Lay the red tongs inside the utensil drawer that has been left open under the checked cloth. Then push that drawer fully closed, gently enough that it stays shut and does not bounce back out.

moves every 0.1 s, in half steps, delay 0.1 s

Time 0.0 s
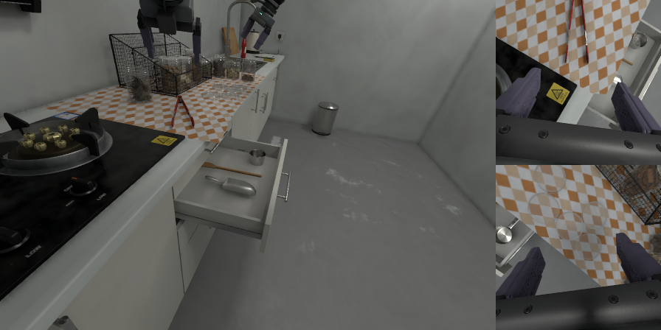C533 R505522534453588502442467574094e570393518 L459524398491585552599502513094e464472288

hold
B500496500
B500487500
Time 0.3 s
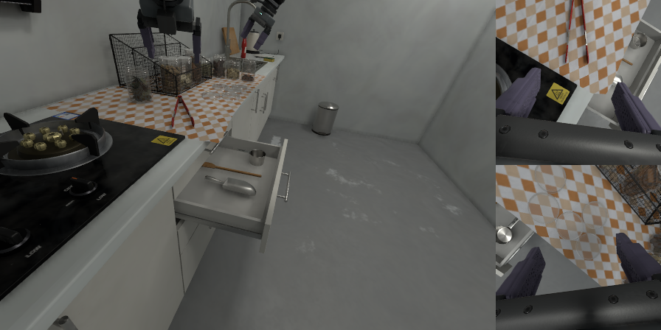C533 R505522534453588502442467574094e570393518 L459524398491585552599502513094e464472288

B500475500
B500462500
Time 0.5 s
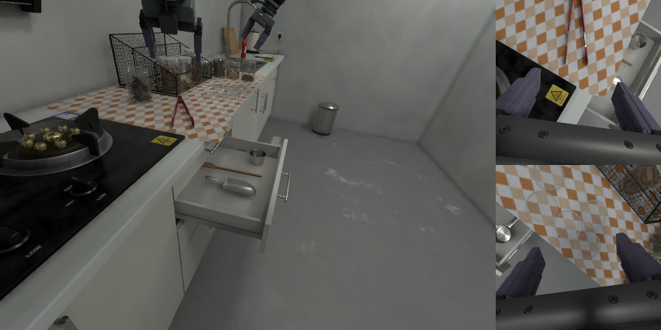C533 R506522539453588502442467574094e572393524 L460524403491585552599502513094e466472293

B500452500
B500445500
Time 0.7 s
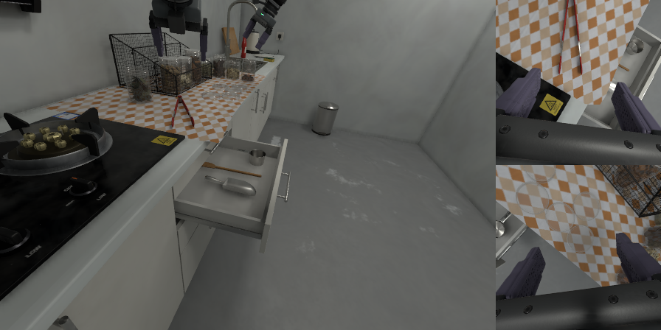C533 R508522546453588502442467574094e573393528 L462524410491585552599502513094e467472298

B500440500
B500439501
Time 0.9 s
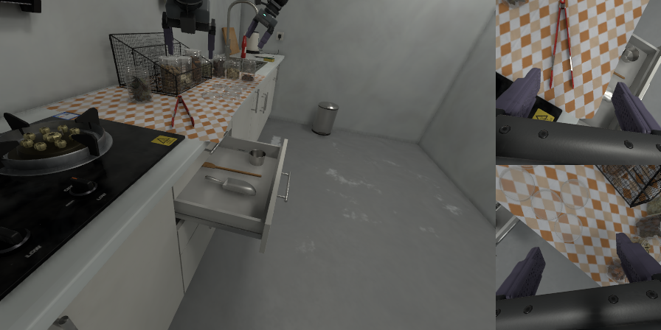C533 R511522559453588502442467574094e576393540 L465524423491585552599502513094e470472310

B500440501
B500443500
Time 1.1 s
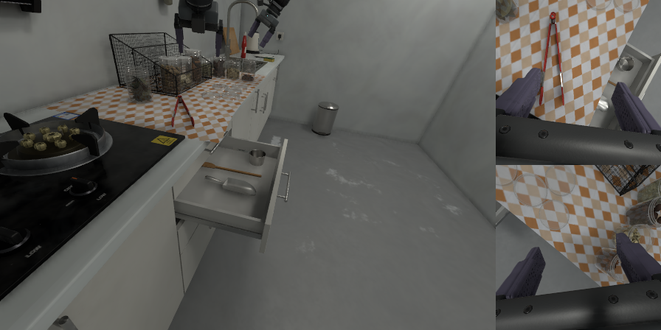C533 R514521573453588502442467574094e579393554 L468524437491585552599502513094e473472323

B500450500
B500459500
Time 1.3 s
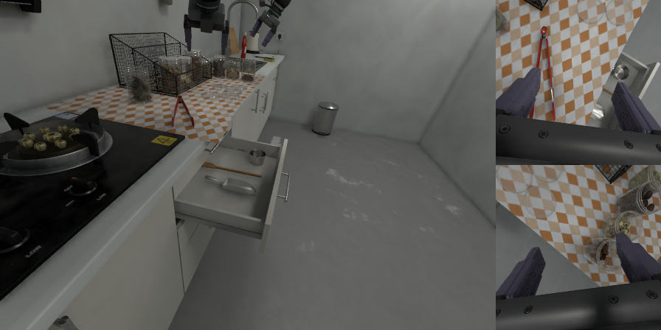C533 R517521585453588502442467574094e582393566 L471524449491585552599502513094e476472336

B500469500
B500481500
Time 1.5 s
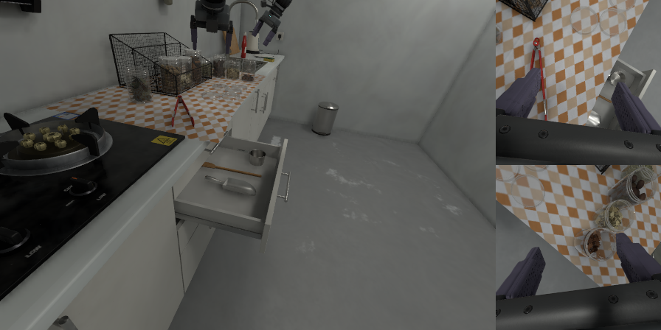C533 R519521594453588502442467574094e584393576 L473524458491585552599502513094e479472345

hold
hold
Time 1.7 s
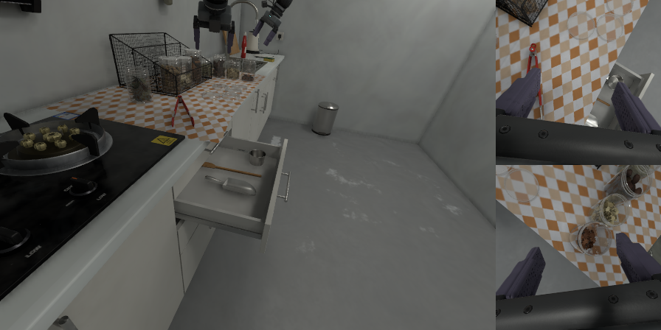C533 R520521597453588502442467574094e585393581 L474524461491585552599502513094e480472350

hold
hold
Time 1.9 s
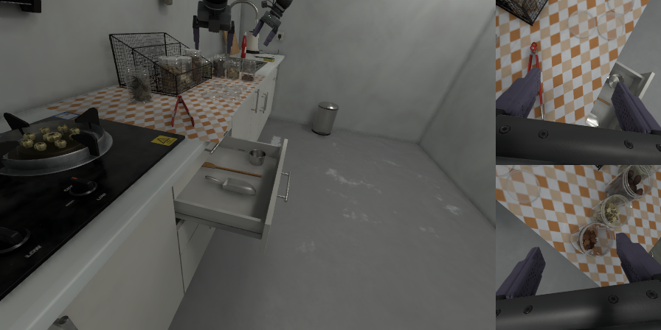C533 R520522596453588502442467574094e585393581 L474524460491585551599502513094e480472350

hold
hold
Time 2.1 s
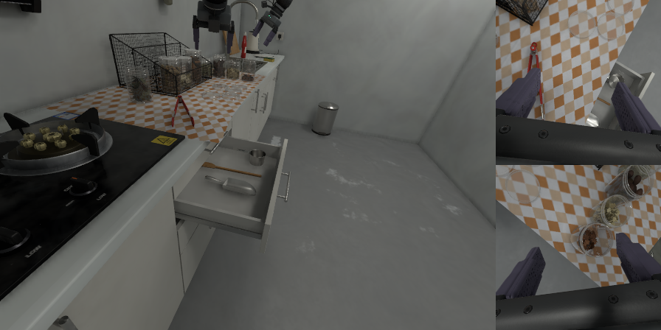C533 R520522596453588502442467574094e585393580 L474524460491585552599502513094e480472350

L498500499
L492506494
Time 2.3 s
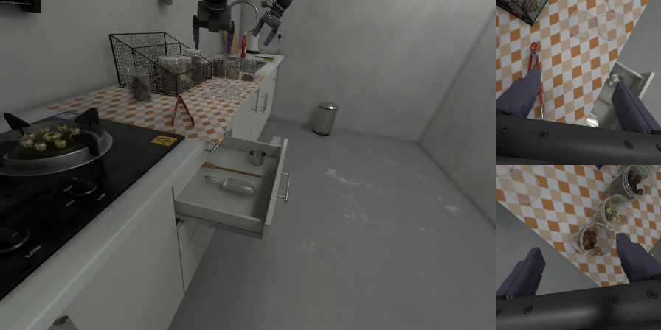C533 R520522596453588502442467574094e585393580 L474524460491585552599502513094e480472350

L482512486502498500500
L468522470506494501500
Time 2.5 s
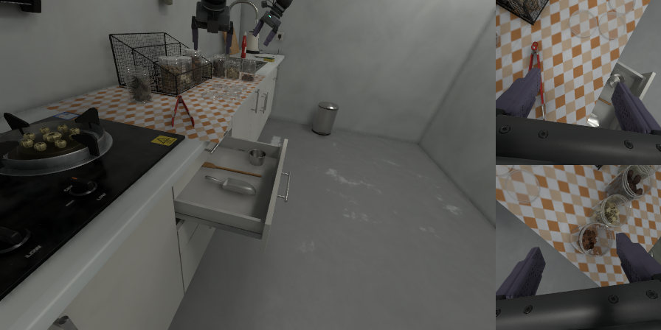C533 R520522596453588502442467574094e585393580 L473525459491585552599502513094e480472349

L453532458508492500500
L443538450508492500500
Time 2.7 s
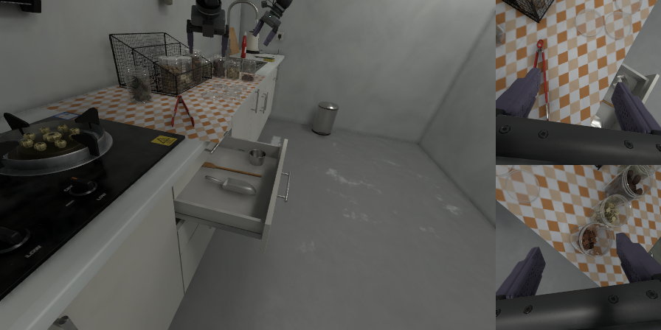C533 R520522596453588502442467574094e585393581 L467529454489583554599502517094e484471342

L436540447511492502500
L441540448511492502500
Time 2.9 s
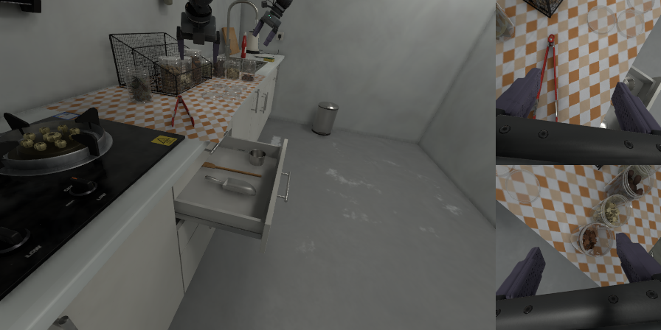C533 R520522596453588502442467574094e585393581 L460533448487581557598501520094e488470336

L448534453508492500500
L462524468506494501500
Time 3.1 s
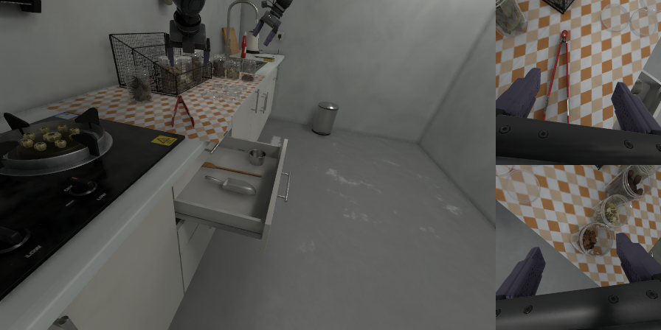C533 R520522596453588502442467574094e585393581 L455536444486580559598501522094e489470334

L475516481
L490508492502498500500
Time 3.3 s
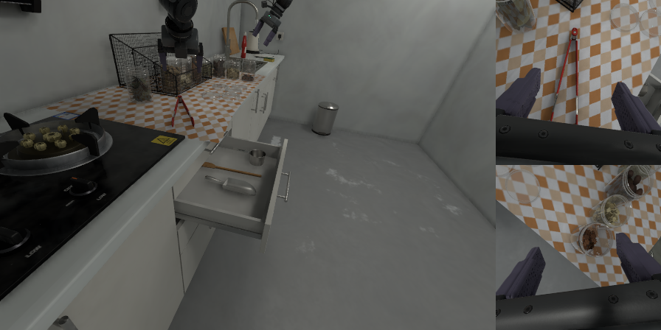C533 R520522596453588502442467574094e585393581 L451539441485578560597500524094e491469332

hold
L502500500500500500500
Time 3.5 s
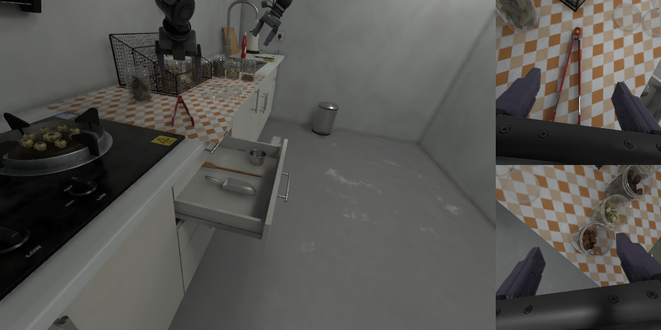C533 R520522596453588502442467574094e585393581 L450539440485578560597500525094e491469331

hold
hold
R500498500 L500504502
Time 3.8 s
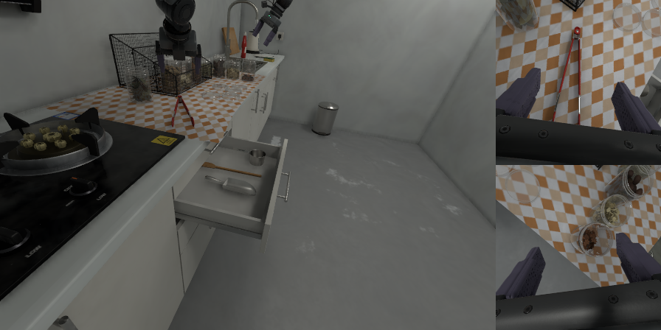C533 R520522596453588502442467574094e585393581 L450539440485578560597500524094e491469331

Re501500496 L500512502e500514500
Re502502491 L500522500e500524500
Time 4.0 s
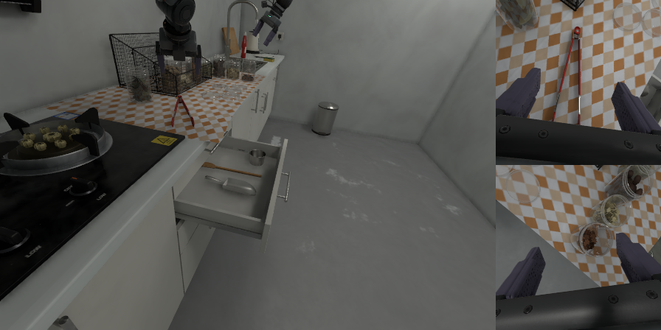C533 R520521596453588502442467574094e585393580 L450540441485578560597500524094e491469331

Re501502487 L500528500e500530498
Re503502485 L500530500e500532498
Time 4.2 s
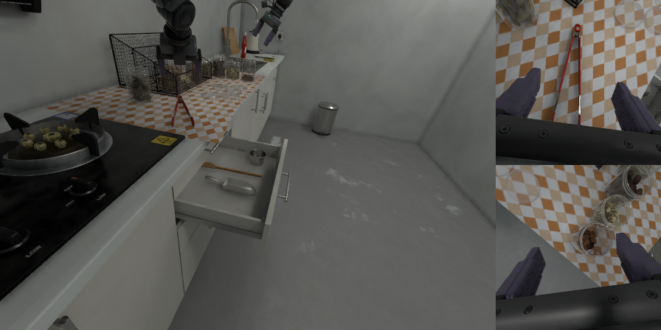C533 R520522596453588502442467574094e586393580 L450543440485578560597500524094e491472331

Re505504485 L500534500e500534500
Re505504485 L500534500e500534500
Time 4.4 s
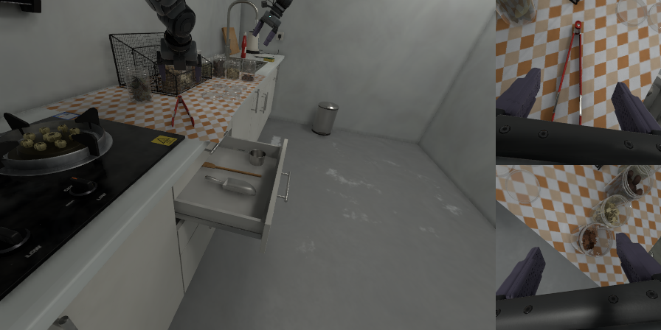C533 R520521596453588502442467574094e586394577 L450548440485578560597500524094e491477331

R500500500e503506485 L500532500e500532500
Re503506487 L500526500e500528500
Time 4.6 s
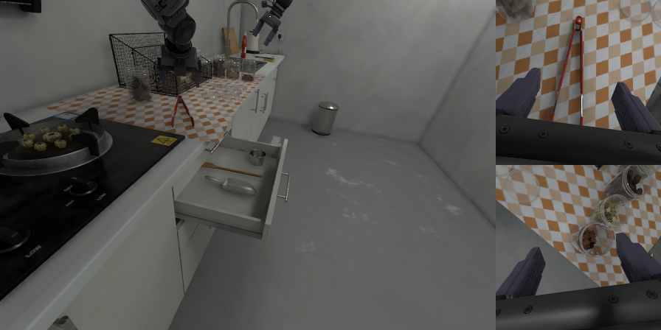C533 R520521596453588502442467574094e586394576 L450551441485578560597500524094e491481331

Re502504491 L500518500e500520500
R500502500 L500512500e500510500
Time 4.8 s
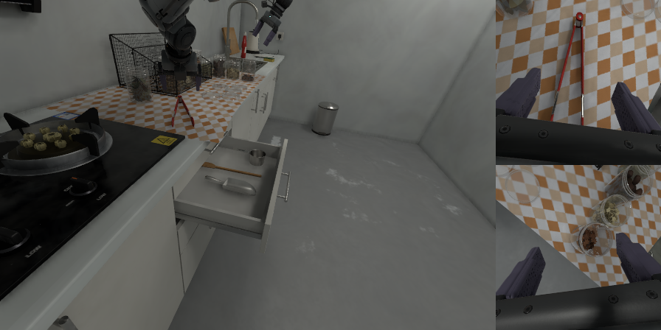C533 R520521596453588502442467574094e587394575 L450553440485578560597500524094e491482331

hold
hold
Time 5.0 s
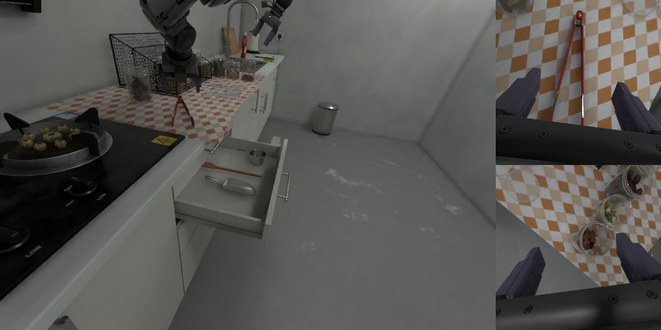C533 R520521596453588502442467574094e587395574 L450554441485578560597500524094e491484331

hold
L500500500
hold
L499504502500500500488
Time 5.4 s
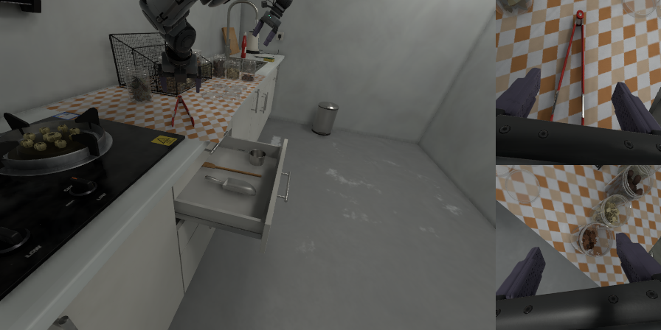C533 R520522596453588502442467574094e587395574 L450554440485578560597500524094e491484331

L497514507
L495528514500498500500
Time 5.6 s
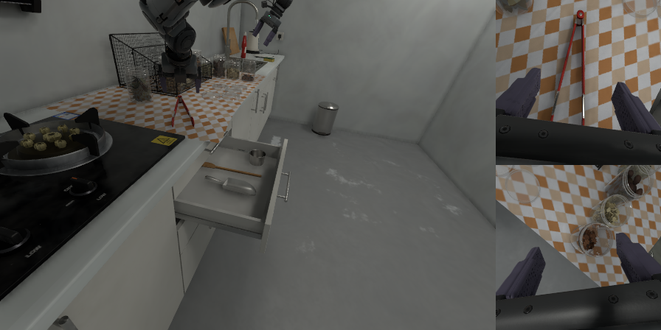C533 R520522596453588502442467574094e587395574 L450556441485578560597500524094e491484332

L491546523500496500500
L487556526500496500500
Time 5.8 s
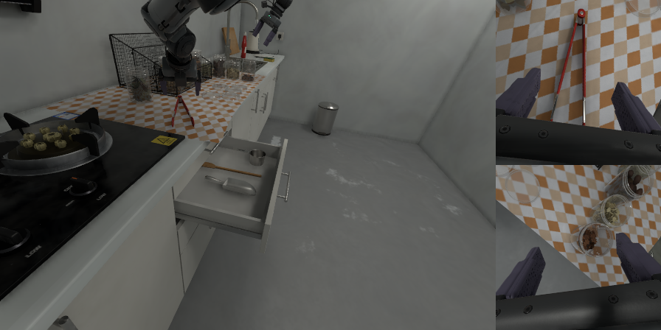C533 R520522596453588502442467574094e587395574 L449559443484578560597500525094e491486333

L487552526502496501500
L492546518
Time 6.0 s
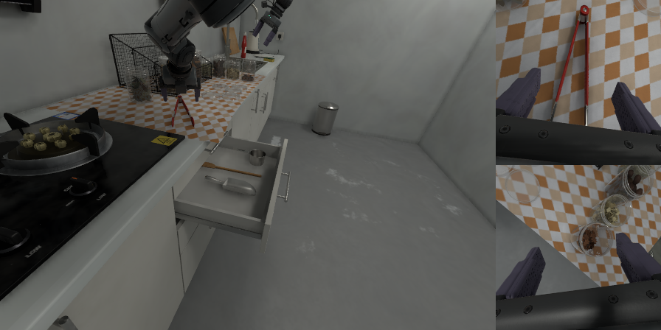C533 R520522596453588502442467574094e587395574 L448565446483578560596500527094e491489337

L495542514500498500500
L495534514500498500482
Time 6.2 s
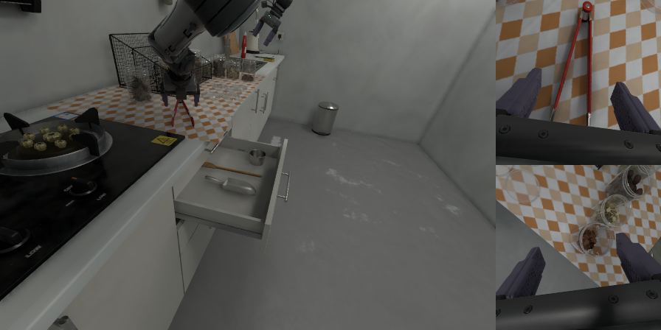C533 R520522596453588502442467574094e587395574 L447570448483578561596500527084e491492340

L496528511
L499520506
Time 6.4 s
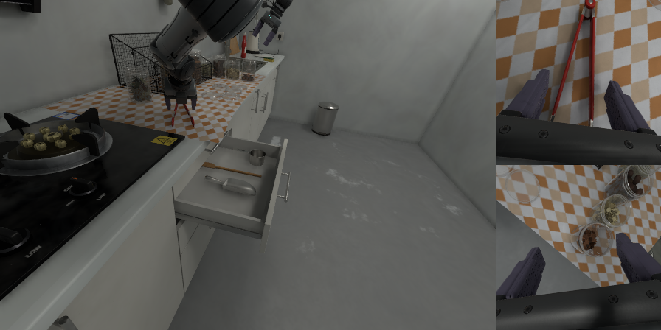C533 R520522596453588502442467574094e587395574 L447574449482578561596500528074e491494343

hold
hold
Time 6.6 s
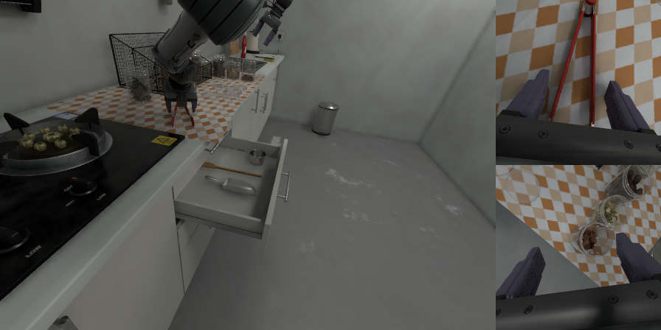C533 R520522596453588502442467574094e587395574 L447576450482578561596500528074e491495344

L500500500500500500460
L500500500500500500460
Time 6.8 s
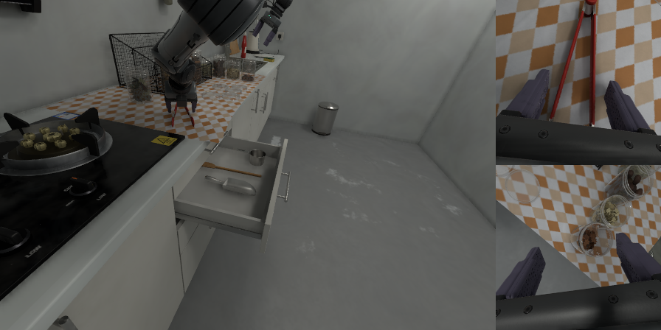C533 R520522596453588502442467574094e587395574 L447576450482578561596500528060e491495344

L500500500500500500460
L500500500500500500490
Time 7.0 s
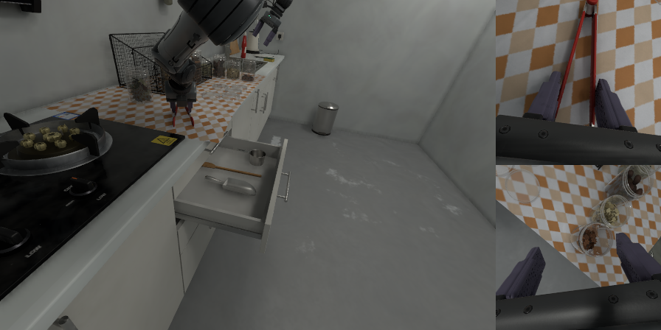C533 R520522596453588502442467574094e587395574 L447576450482578561596500528034e491495344

L500500498500500500490
L500500498498502500490
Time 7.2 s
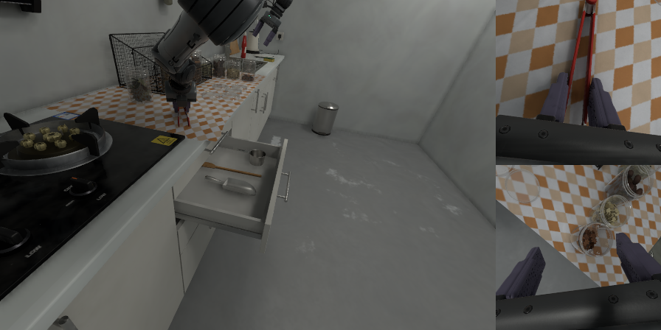C533 R520522596453588502442467574094e587395574 L447576450482578561596500528021e491495344

L500500500498502500490
L498500500500500500490
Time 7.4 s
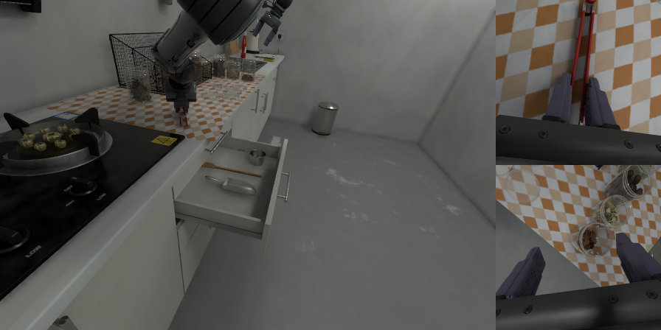C533 R520522596453588502442467574094e587395574 L447576450483578560596500527030e491495344

L500500500500500500490
L500500500500500500490
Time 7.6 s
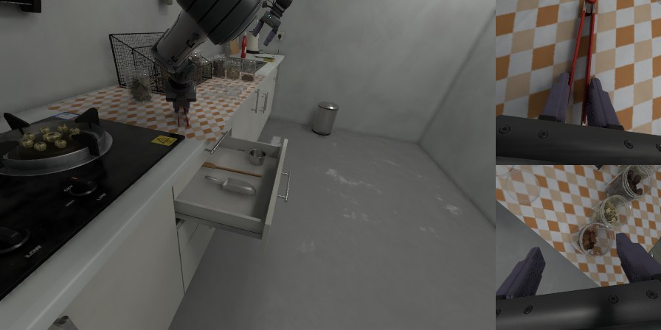C533 R520522596453588502442467574094e587395574 L447576450483578560596500527020e491495344

L500500500500500500494
L500500500500500500490
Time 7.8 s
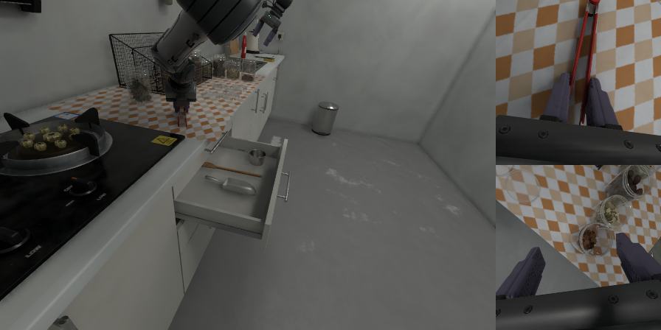C533 R520522596453588502442467574094e587395574 L447576450483578560596500527027e491495344

L500500500500500500490
L500500500500500500490
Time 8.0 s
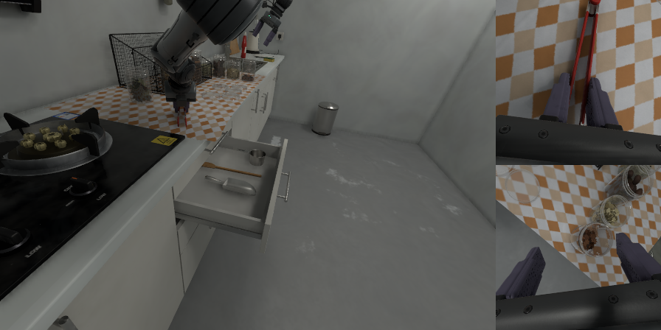C533 R520522596453588502442467574094e587395574 L447576450483578560596500527018e491495344

L500500500500500500494
L500500500500500500491
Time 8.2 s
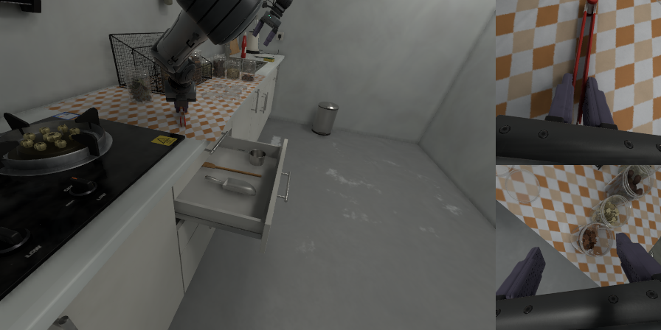C533 R520522596453588502442467574094e587395574 L447576450483578560596500527018e491495344

L500500500500500500491
L500500500500500500491
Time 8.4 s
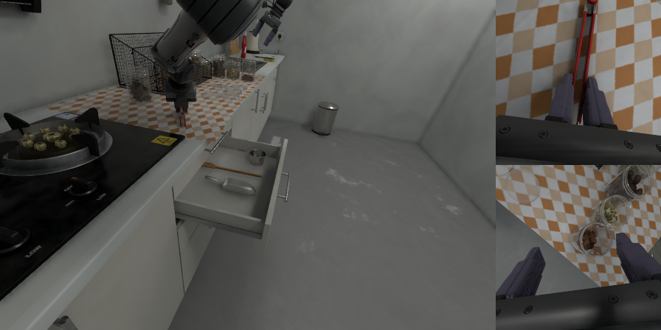C533 R520522596453588502442467574094e587395574 L447576450483578560596500527018e491495344

hold
L500500500500500500494
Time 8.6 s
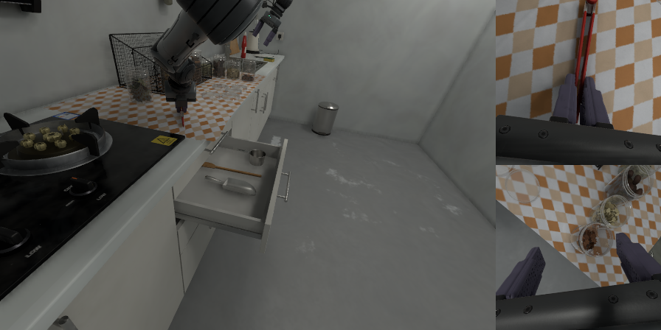C533 R520522596453588502442467574094e587395574 L447576450483578560596500527012e491495344

L500500500500500500494
L500500500500500500494
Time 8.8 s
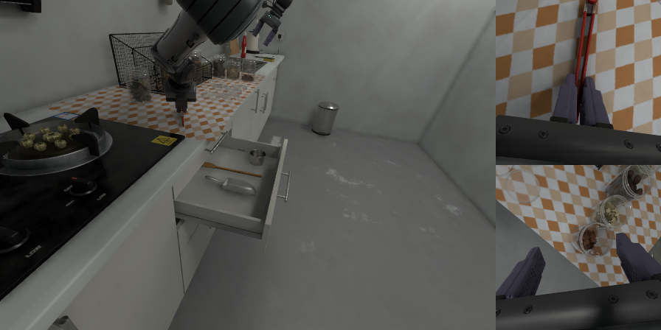C533 R520522596453588502442467574094e587395574 L447576450483578560596500527011e491495344

L500498500
L502490500
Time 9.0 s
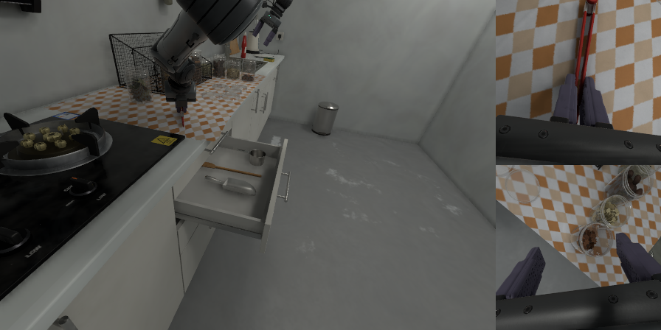C533 R520522596453588502442467574094e587395574 L447576450483578560596500527011e491495344

L504476499
L506458499
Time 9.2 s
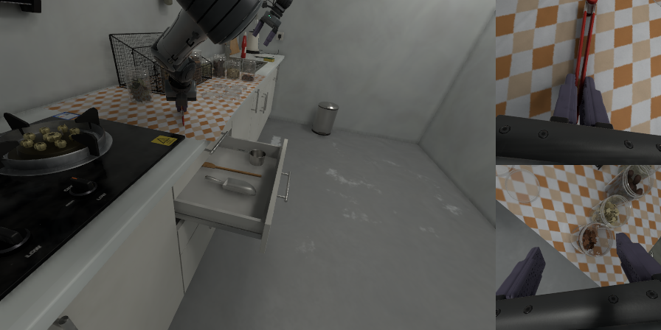C533 R520522596453588502442467574094e587395574 L447573450483578560596500527011e491494343

L509444496
L510450498
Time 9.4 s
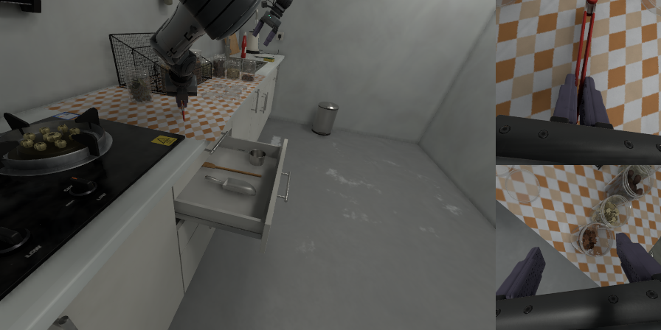C533 R520522596453588502442467574094e587395574 L448569449483578560596500527011e490493342

L508468498
L502484501
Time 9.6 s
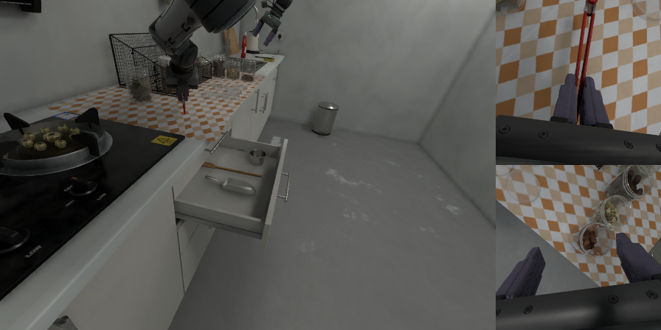C533 R520522596453588502442467574094e587395574 L449564449483578560596500527011e490491340

L500494500
hold
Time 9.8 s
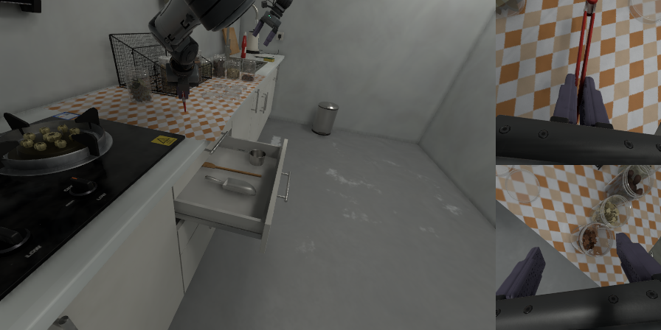C533 R520522596453588502442467574094e587395574 L449563449483578560596500527011e490490339

hold
hold
